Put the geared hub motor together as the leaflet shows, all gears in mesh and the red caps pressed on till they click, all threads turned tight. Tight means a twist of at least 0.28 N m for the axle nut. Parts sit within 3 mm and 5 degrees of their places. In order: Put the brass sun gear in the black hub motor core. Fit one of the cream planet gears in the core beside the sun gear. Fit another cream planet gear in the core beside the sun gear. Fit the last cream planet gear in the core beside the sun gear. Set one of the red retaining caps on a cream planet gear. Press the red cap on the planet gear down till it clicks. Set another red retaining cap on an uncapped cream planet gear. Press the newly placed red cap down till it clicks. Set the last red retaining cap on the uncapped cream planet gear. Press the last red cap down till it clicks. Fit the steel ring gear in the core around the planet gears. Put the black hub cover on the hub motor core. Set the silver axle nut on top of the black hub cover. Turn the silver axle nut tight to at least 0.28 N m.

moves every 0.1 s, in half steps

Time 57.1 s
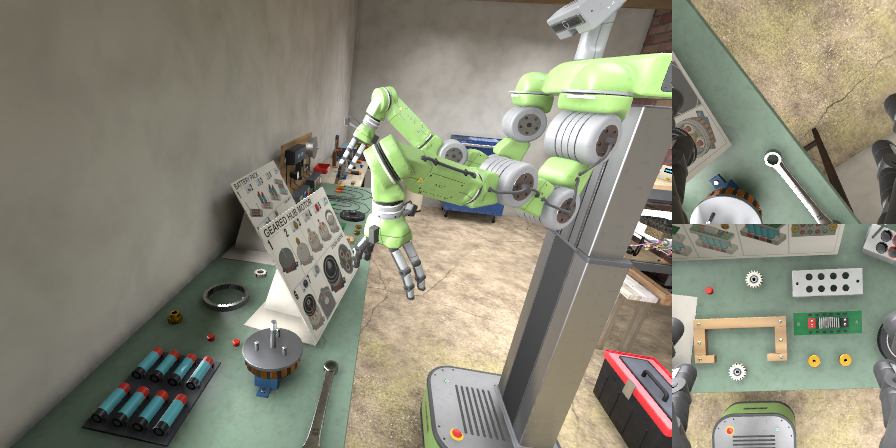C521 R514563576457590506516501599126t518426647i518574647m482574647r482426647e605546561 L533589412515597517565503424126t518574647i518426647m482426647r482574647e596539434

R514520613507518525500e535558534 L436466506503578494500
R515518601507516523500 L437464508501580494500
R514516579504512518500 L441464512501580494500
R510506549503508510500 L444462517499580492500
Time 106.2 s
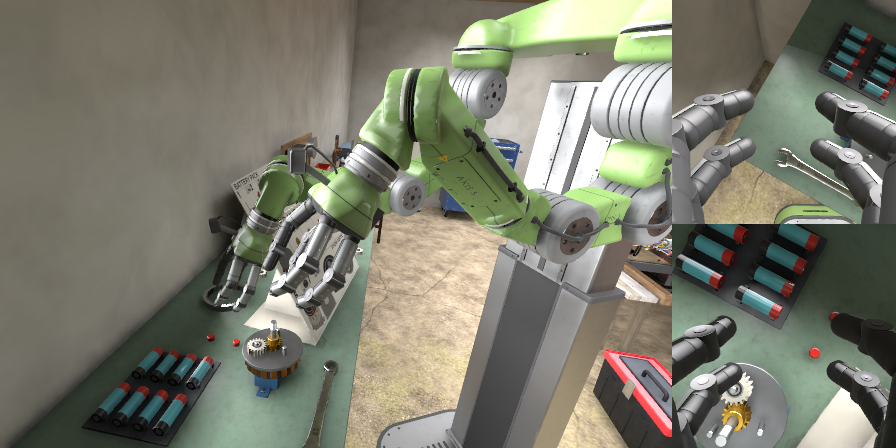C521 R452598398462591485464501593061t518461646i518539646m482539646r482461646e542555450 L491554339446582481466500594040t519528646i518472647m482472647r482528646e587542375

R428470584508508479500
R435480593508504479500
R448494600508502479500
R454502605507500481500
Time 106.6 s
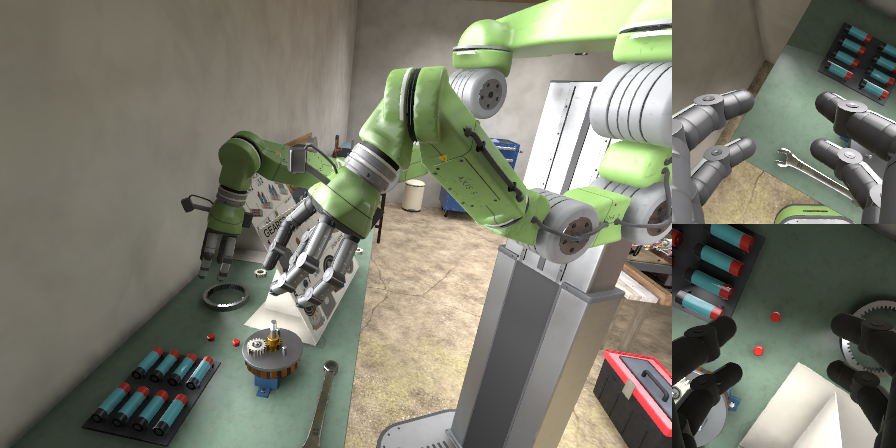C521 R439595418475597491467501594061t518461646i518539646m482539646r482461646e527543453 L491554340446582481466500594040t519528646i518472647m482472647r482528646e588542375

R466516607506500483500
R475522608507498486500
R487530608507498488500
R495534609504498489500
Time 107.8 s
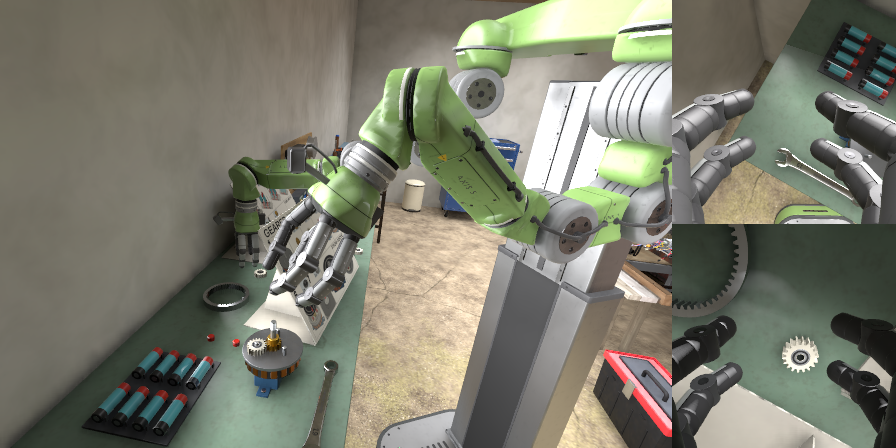C521 R442623482499600499462500593061t518461646i518539646m482539646r482461646e518543479 L491554340446582481466500594040t519528646i518472647m482472647r482528646e588542375

R524558550501500498500
R515546523
R506524507502500501500
hold
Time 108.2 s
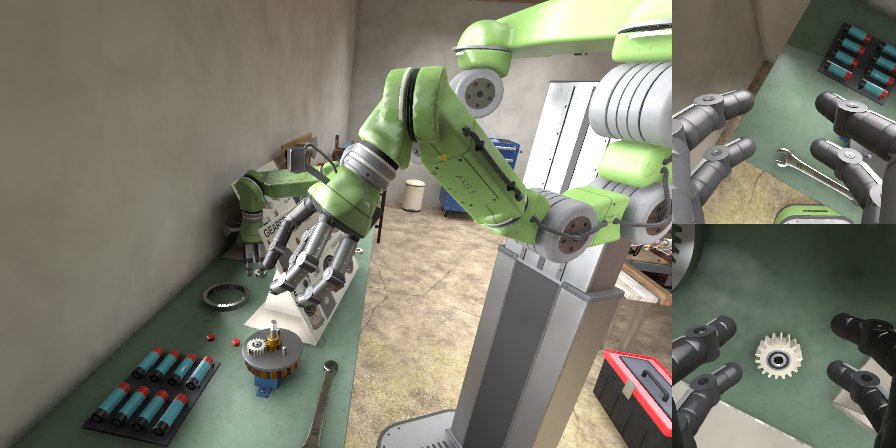C521 R444632487500600500462500593061t518461646i518539646m482539646r482461646e518545483 L491554340446582481466500594040t519528646i518472647m482472647r482528646e587542375

hold
hold
hold
hold
R505498498
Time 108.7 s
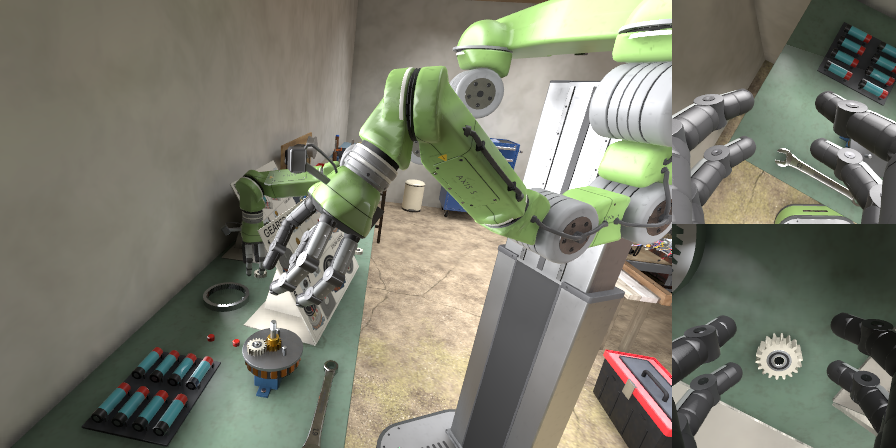C521 R444632487500600500462500593061t518461646i518539646m482539646r482461646e518545483 L491554340446582481466500594040t519528646i518472647m482472647r482528646e587542375

hold
R503496497
R503496499
hold
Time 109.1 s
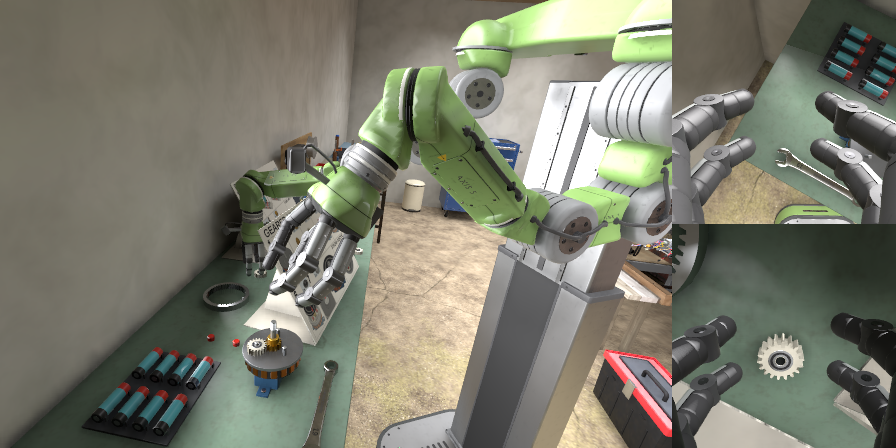C521 R444632486500600500462500593061t518461646i518539646m482539646r482461646e518546482 L491554340446582481466500594040t519528646i518472647m482472647r482528646e587542375

hold
R500496500 B499500500
R498496499 B497501500
R496496500 B496502500
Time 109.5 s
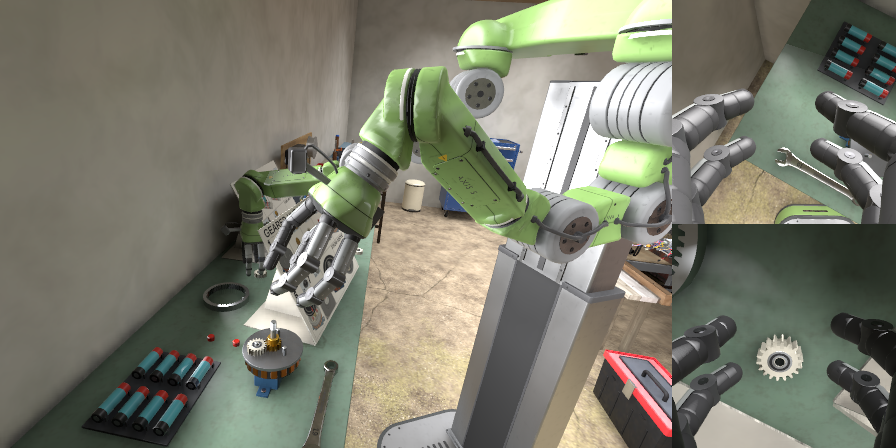C521 R444632486500600500462500593061t518461646i518539646m482539646r482461646e518545483 L492554340447582481466500594040t519528646i518472647m482472647r482528646e588542375

R498498499 B496502500
hold
hold
hold
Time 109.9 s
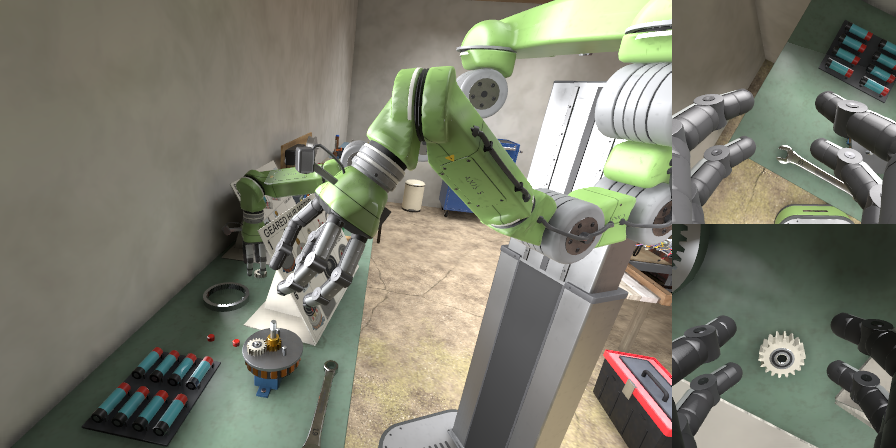C521 R445632486500600500462500593061t518461646i518539646m482539646r482461646e518543482 L493554340446582481466500594040t519528646i518472647m482472647r482528646e589542375

hold
R504514500500508500500t500505500i500495500m500495500r500505500
R508528501500514500500t500511500i500489500m500489500r500511500
R508528501500514500500t500512500i500488500m500488500r500512500
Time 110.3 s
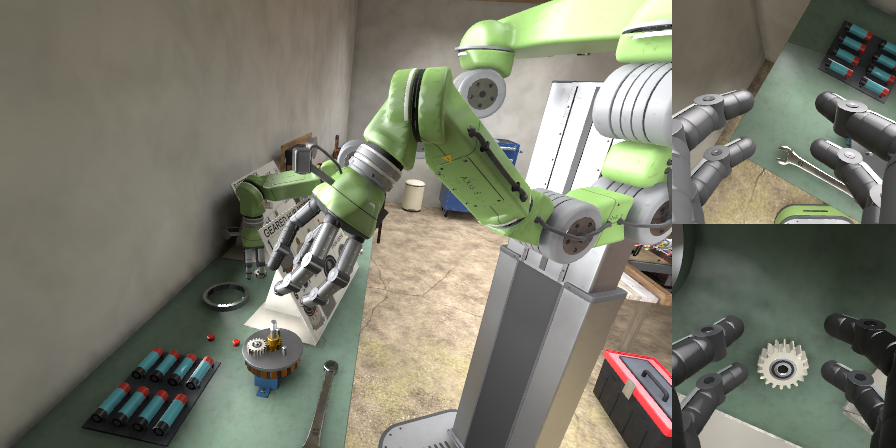C521 R445636486500600500468500595047t518469647i518532646m482532646r482468646e517543482 L493554340446582481466500594040t519528646i518472647m482472647r482528646e589542375

R506518500499510502500t500511500i500488500m500488500r500512500
R505510498499506502500t500503500i500496500m500496500r500504500
Rt500507498i500490498m500490498r500510498
Rt500510496i500485495m500484495r500517495
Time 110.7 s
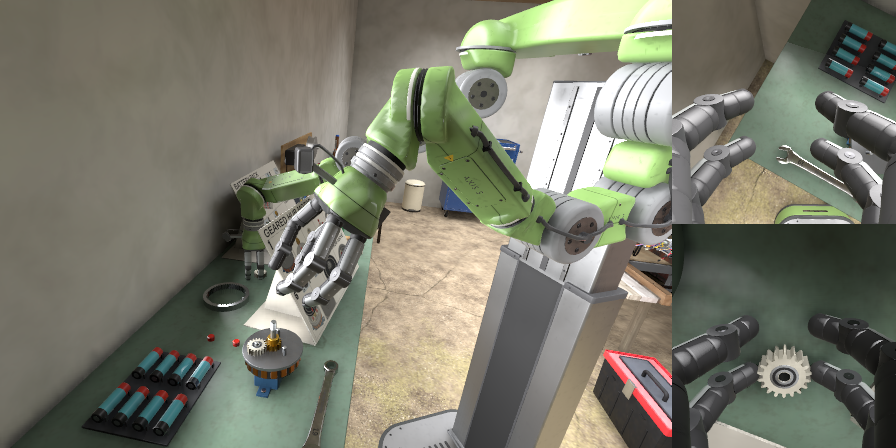C521 R445638486499600500472500596026t518479645i518521645m482525646r482474646e514541483 L493554340446582481466500594040t519528646i518472647m482472647r482528646e589542375

Rt500512496i500483494m500481494r500520494
Ri500489496
Rt500503499
Rt500490504i500514506m500498501r500502501
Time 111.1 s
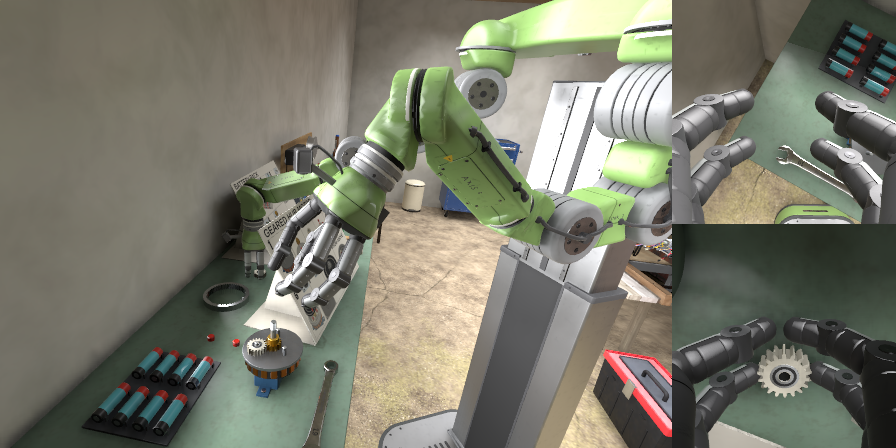C521 R445638486500600500472500596004t518487642i518508641m482524645r482475646e514541483 L493554340446582481466500594040t519528646i518472647m482472647r482528646e589542375

Rr500503501
R506500502m500497501r500503501
R506494500m500496501r500504501
R504484500500502500500m500495500r500505500
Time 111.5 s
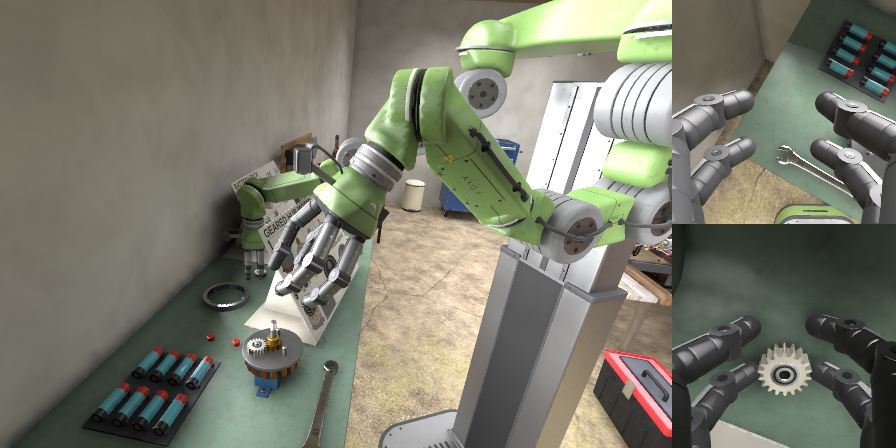C521 R445637486500600500472500596029t518478646i518522647m482526648r482474648e515542483 L493554340446582481466500594040t519528646i518472647m482472647r482528646e589542375

R501464492500512500500m500494500
R495446485500524500500m500493499r500506499
R494450481500532500500r500507499
R491460478500536500500m500493498r500507498
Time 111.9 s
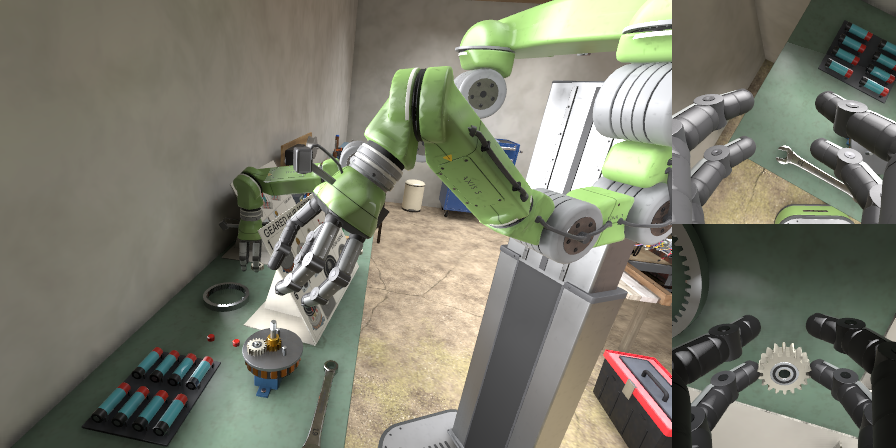C521 R443628483499600500490500599029t518478646i518523647m482525648r482475648e518543481 L493554340446582481466500594040t519528646i518472647m482472647r482528646e589542375

R492468476500538500500m500492498r500508498
R490470475500538500500r500508497
R492474476500538500500m500491497r500509497
R492474476502538501500
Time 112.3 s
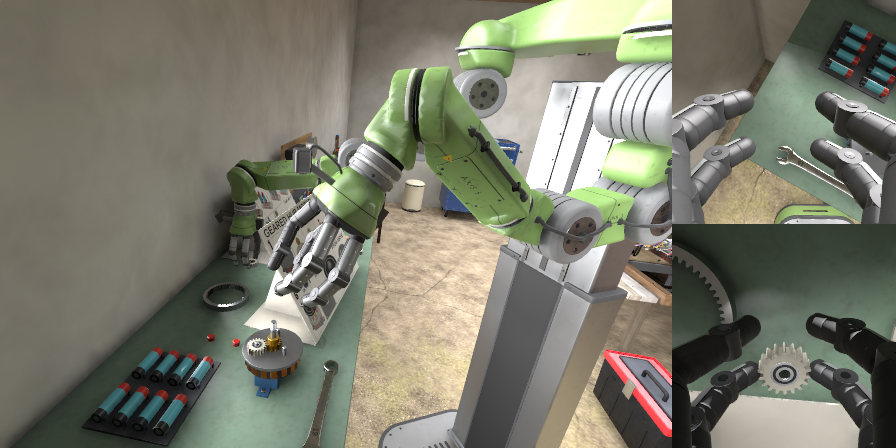C521 R440623478499600500518500598029t518478646i518523647m482525648r482475647e516541479 L493554340446582481466500594040t519528646i518472647m482472647r482528646e589542375

R495476474500538500500m500490497r500509497
R495474474500538500500m500490497r500510497
R495476474500538500500
R495478474500536500500m500489496r500511497
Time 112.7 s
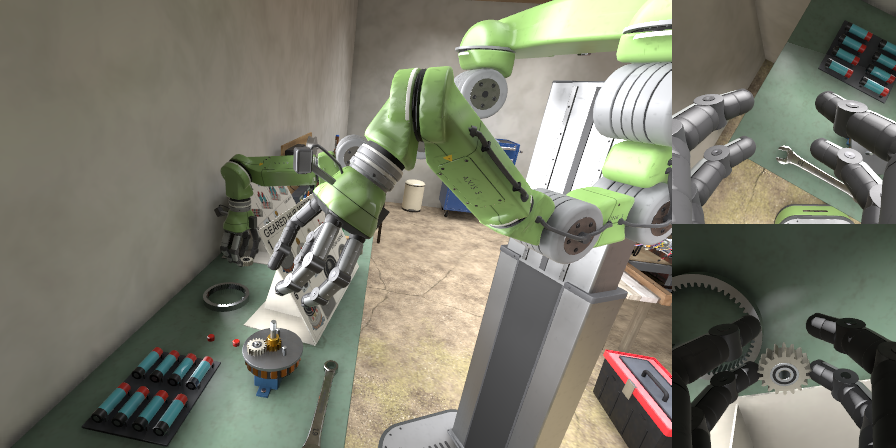C521 R438619473500600500544500590029t518478646i518523647m482525647r482475647e515539476 L493554340446582481466500594040t519528646i518472647m482472647r482528646e589542375

R496480475500536500500
R496480475500538500500m500489496r500512497
R496482475500538500500m500488496
R496484475500536500500r500512496
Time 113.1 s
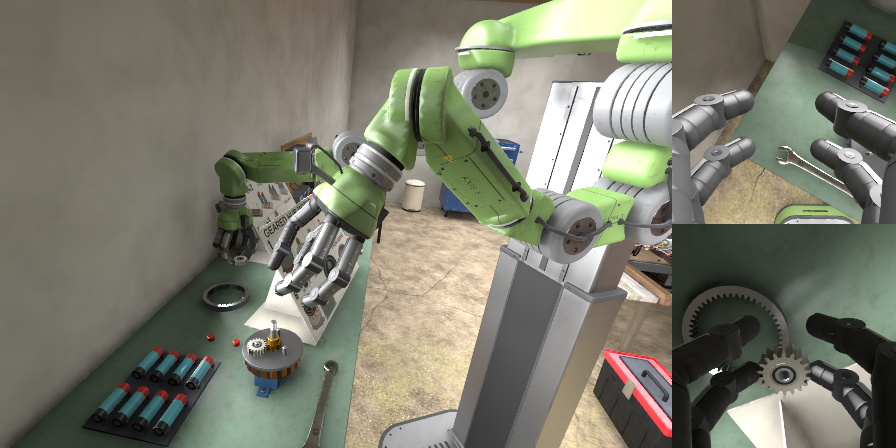C521 R437615468500600500567500574029t518478646i518523647m482524646r482475647e513536474 L493554340446582481466500594040t519528646i518472647m482472647r482528646e589542375

R499488480500532500500r500513496
R501490485500524500500m500487497
R503494493500512500500r500514496
hold
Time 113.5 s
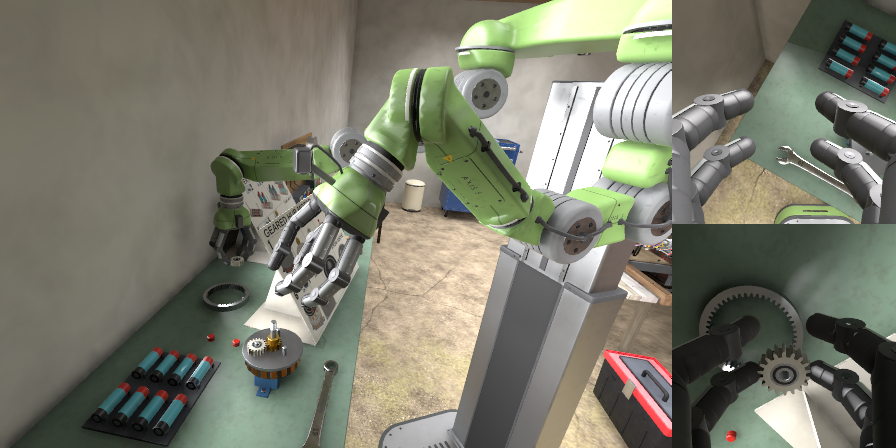C521 R436614465500600501577499564029t518478646i518523647m482525647r482475647e512534472 L493554340446582481466500594040t519528646i518472647m482472647r482528646e589542375

Rm500486496
Rr500515496
Rm500485496
hold
R506496500r500516495
Rm500484495
hold
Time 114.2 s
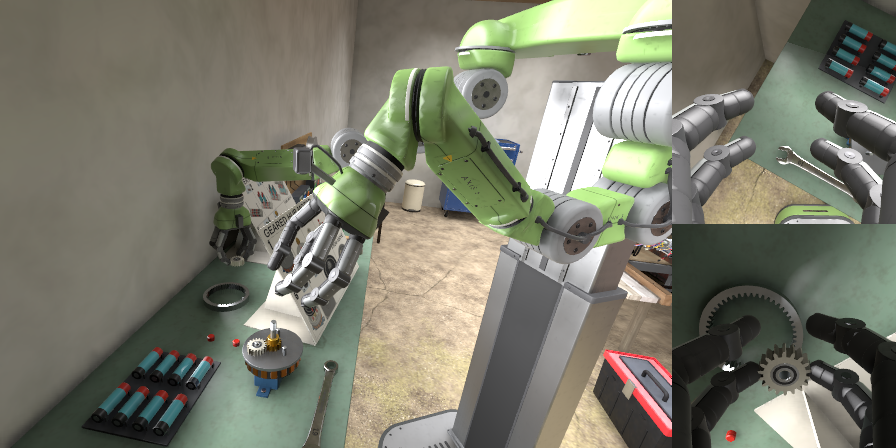C521 R436614465500600501577500564029t518478646i518523647m482525647r482476647e512534472 L493554340446582481466500594040t519528646i518472647m482472647r482528646e589542375

Rr500517495
Rm500483495
hold
Rm500482495r500518495 B501504500
B504514500
Rr500518494 B509528500
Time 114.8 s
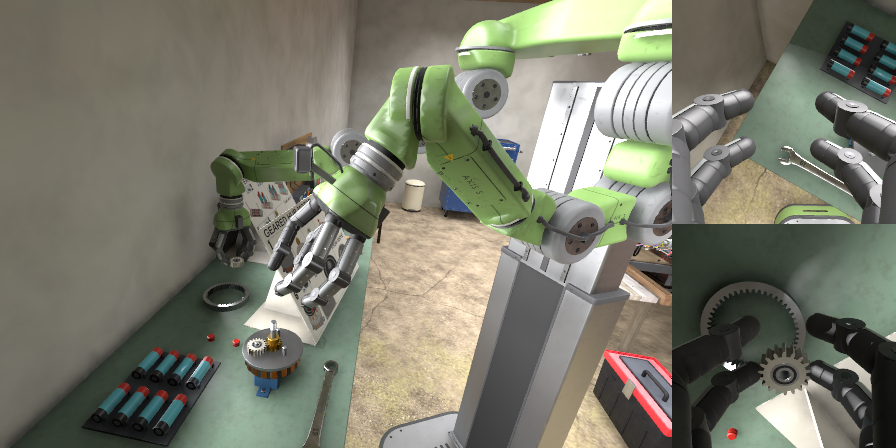C521 R436614463500600500577500564029t518478646i518523647m482525647r482476647e512534470 L493554338446582480466501594040t519528646i518472647m482472647r482528646e589542372

Rm500481494 B514541500
Rr500519494 B518550500
B519555500
Rm500480494 B518554500
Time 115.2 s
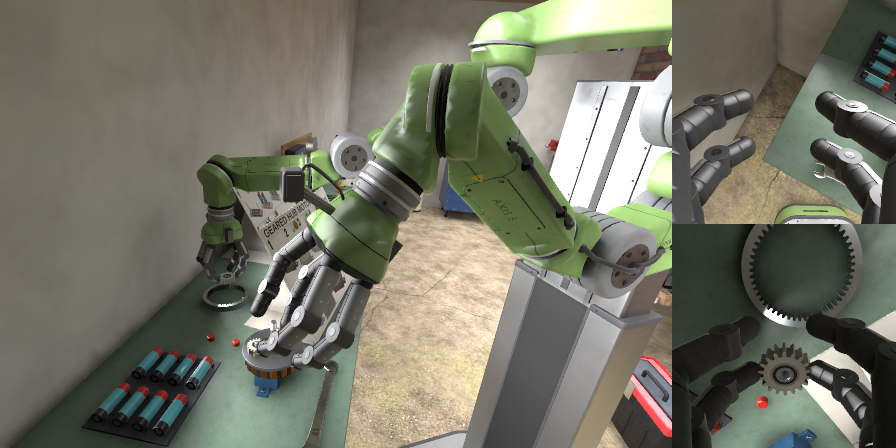C521 R437614438500600501577499564029t518478646i518523647m482525647r482476647e512534449 L493555313447582481466500594040t519528646i518472647m482472647r482528646e589542351

B516549500
Rm500480493r500520493 B513538500
B509525500
Rm500479493 B504510500
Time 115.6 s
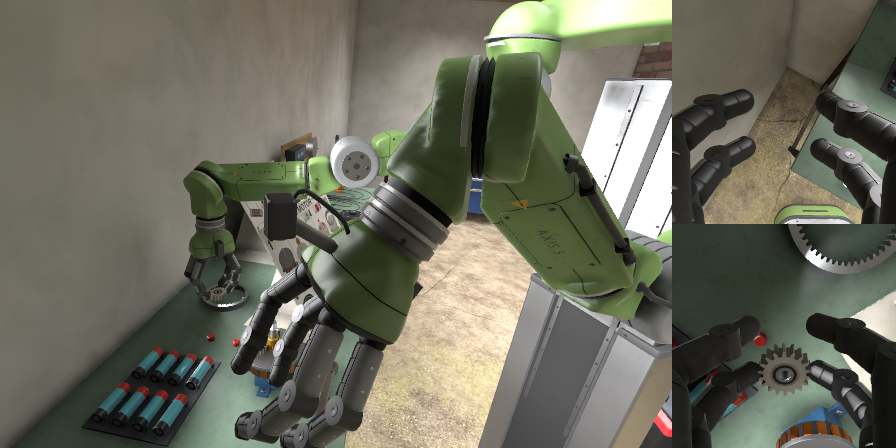C521 R437614423500600501577499564029t518478646i518523647m482524647r482476647e513535431 L494555297446582481466499594040t519528646i518472647m482472647r482528646e590542334

Rr500521493
hold
Rm500478493
R506496496r500521492
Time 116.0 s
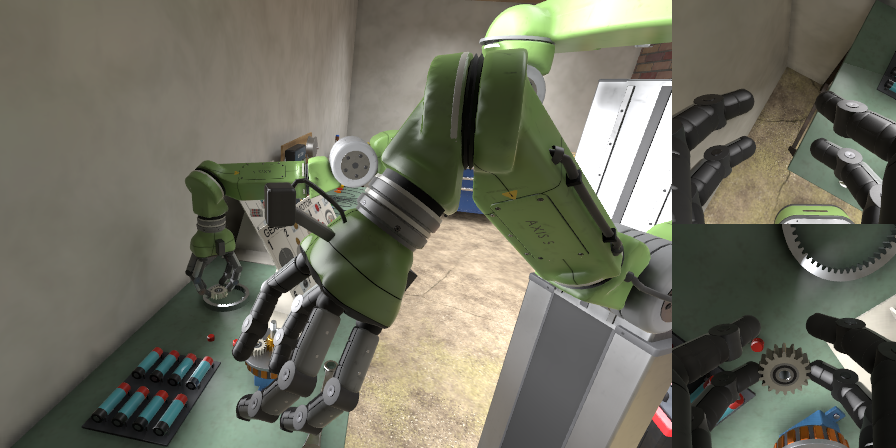C521 R437614426500600500577500564029t518478646i518523647m482524647r482476647e513534431 L493554300446582480466500594040t519528646i518472647m482472647r482528646e590542334

Rm500478492r500522492
hold
Rm500477492
hold
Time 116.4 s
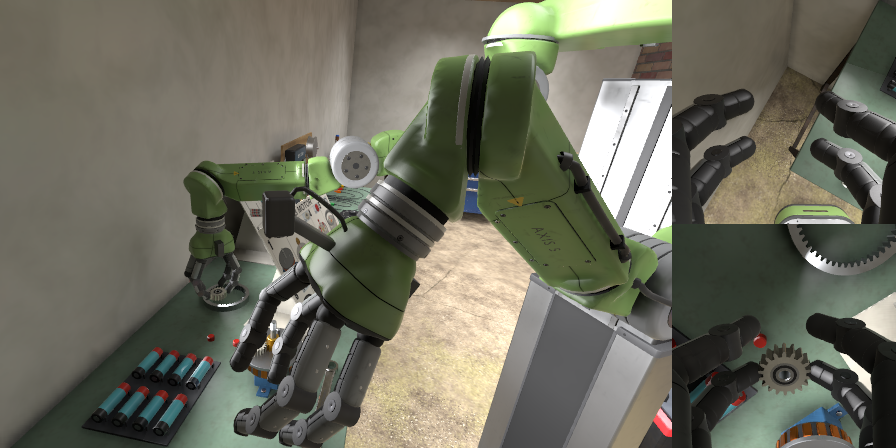C521 R437614424500600501577499564029t518478646i518523647m482524647r482476647e513534431 L494555298446582481466500594040t519528646i518472647m482472647r482528646e590542334

Rr500523492
hold
Rm500476491
hold
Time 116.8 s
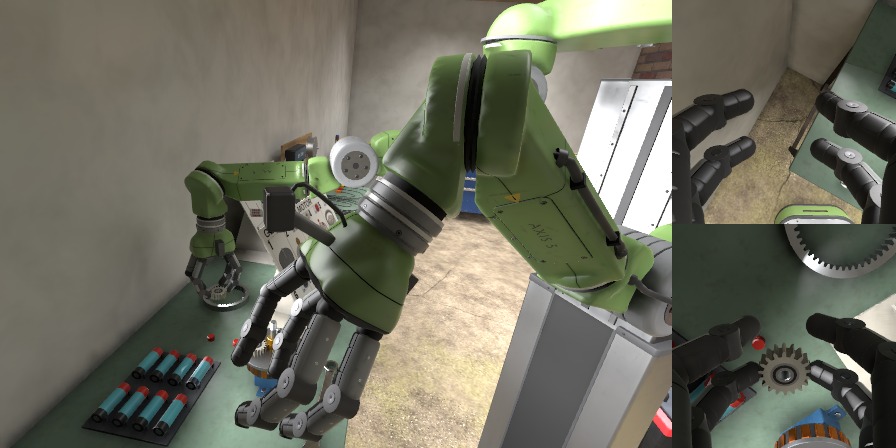C521 R437614425500600500577500564029t518478646i518523647m482524647r482476647e513535431 L494554299446582481466500594040t519528646i518472647m482472647r482528646e590542334

Rr500524491
R502484494500504500500
R500464489500510500500m500475491
R498440482500518500500
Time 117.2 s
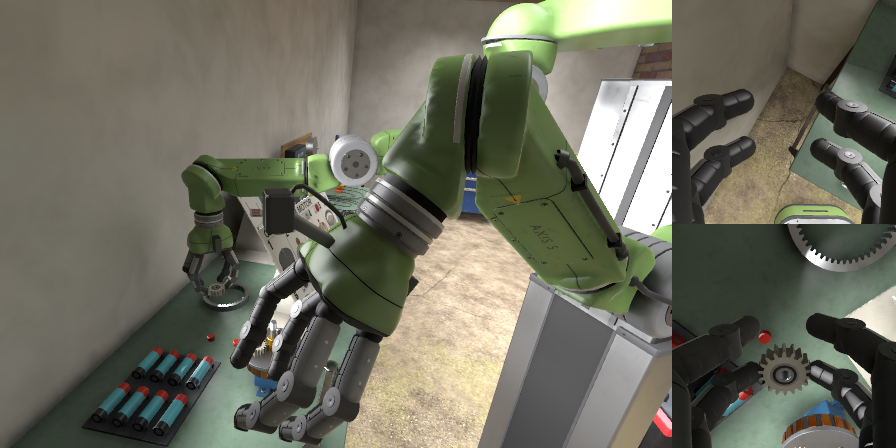C521 R436609423500600500580500561029t518478646i518523647m482524647r482476647e512534430 L494554299446582481466500594040t519528646i518472647m482472647r482528646e590542334

R501420475500526500500m500475490
R506412468500532500500r500525491
R514420467498536499500m500474490
R523434468498536499500r500525490
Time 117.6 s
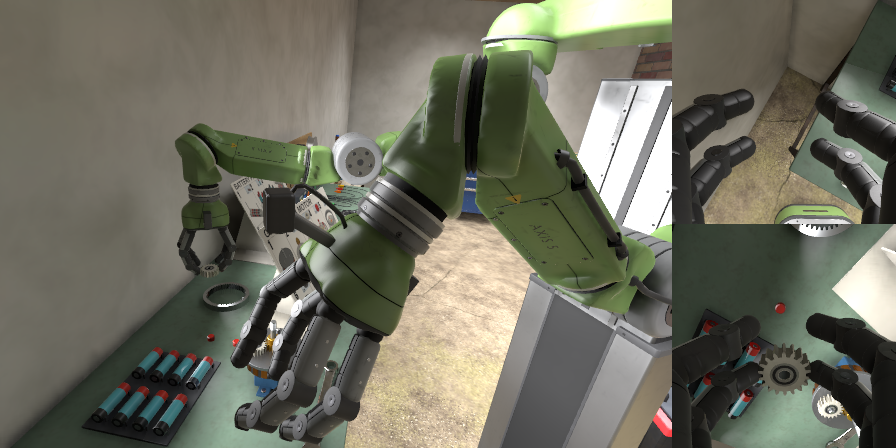C521 R437593416500600500592500540029t518477646i518523647m482524647r482476647e514532428 L494554299446582481466500594040t519528646i518472647m482472647r482528646e590542334

R531448473500536500500
R539462476500536500500r500526490
R547474477501536498500m500474490
R553486477501536498500
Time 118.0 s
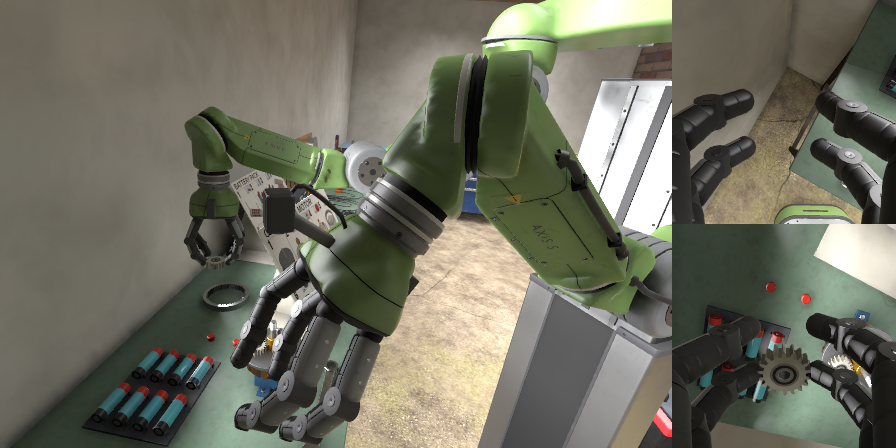C521 R445586411499600500599501515029t518477646i518523647m482524647r482476647e520536426 L494554299446582481466500594040t519528646i518472647m482472647r482528646e590542334

R562500478501536498500m500473490
R570514479501534498500r500527490
R575526481501536498500m500473489
R582540481501536498500r500527489
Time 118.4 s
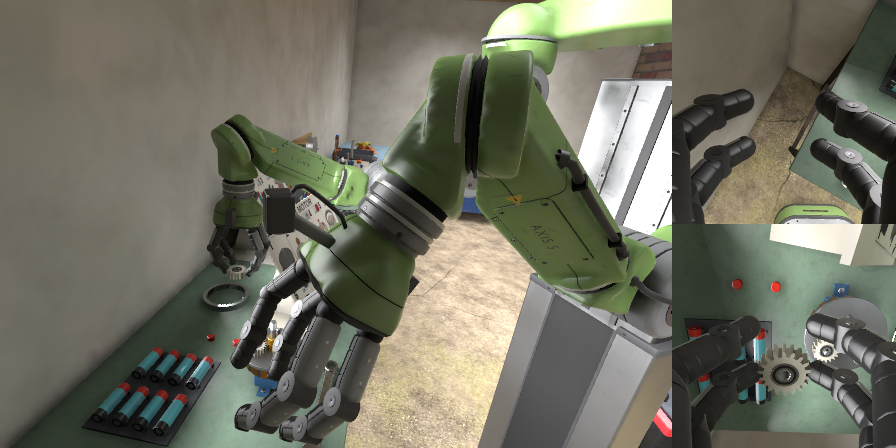C521 R459589407499600500599501489029t518477646i518523647m482524647r482476647e531545424 L494554299446582481466500594040t519528646i518472647m482472647r482528646e590542334

R585552485501534498500
R584562487501530498500m500472489
R579568489501526498500r500528489
R567568493501520498500
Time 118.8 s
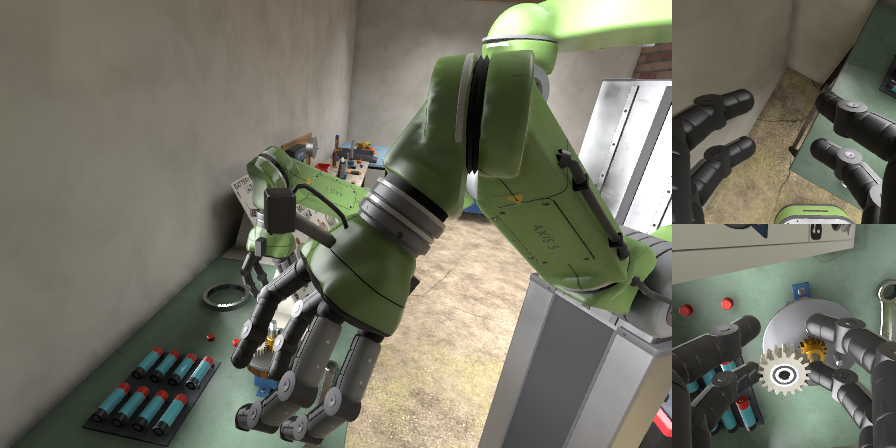C521 R476602404500600501595501469029t518477646i518523647m482524647r482476647e546558425 L494554299446582481466500594040t519528646i518472647m482472647r482528646e590542334

R551562496499516497500
R531554497498510499500
R518544498m500471488r500529488
R507528498500502500500
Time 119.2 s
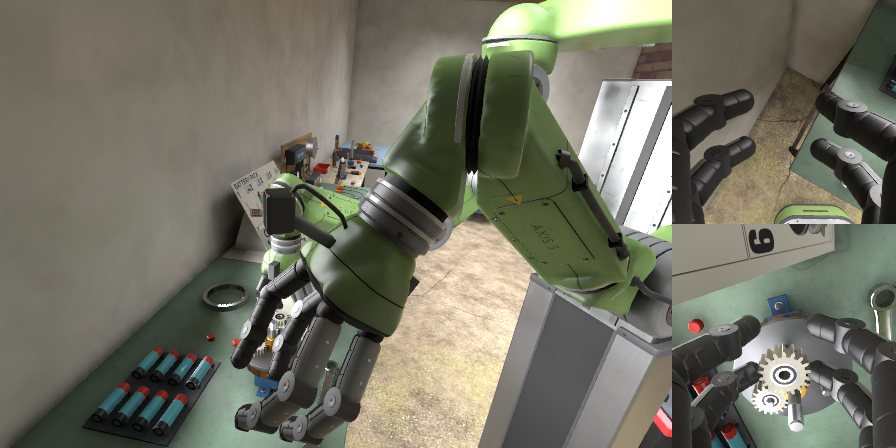C521 R482613403500600500593500463029t518477646i518523647m482524647r482476647e553565427 L494554299446582481466500594040t519528646i518472647m482472647r482528646e590542334

R504512501
hold
hold
Rm500470488r500530488
hold
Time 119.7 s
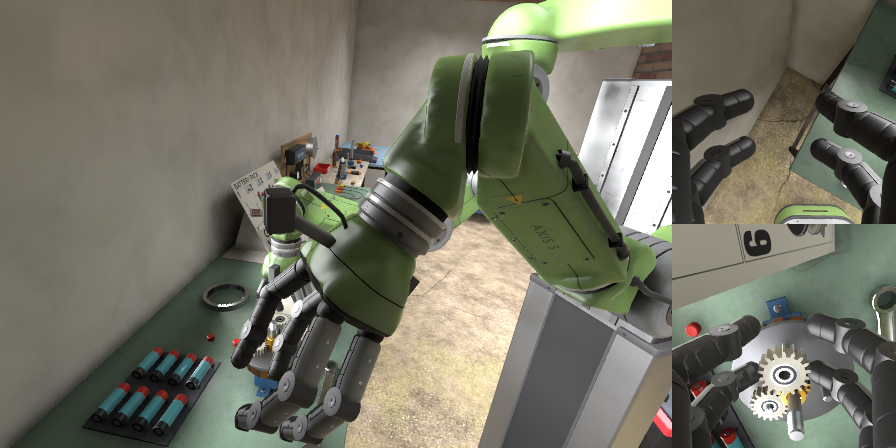C521 R482614403500600500593500462029t518477646i518523647m482524647r482476647e554566427 L494554299446582481466500594040t519528646i518472647m482472647r482528646e590542334

hold
R498500499r500530487
Rm500470487
Rr500531487
Rm500469487
hold
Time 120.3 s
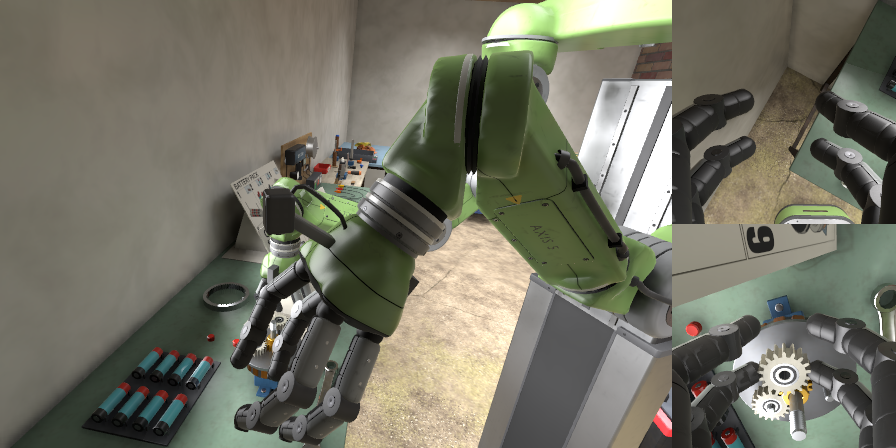C521 R481614403500600500593500462029t518477646i518523647m482524647r482476647e553565427 L494554299446582481466500594040t519528646i518472647m482472647r482528646e590542334

hold
R501502498
R500504496
R500506496m500468487r500532487
R501508498
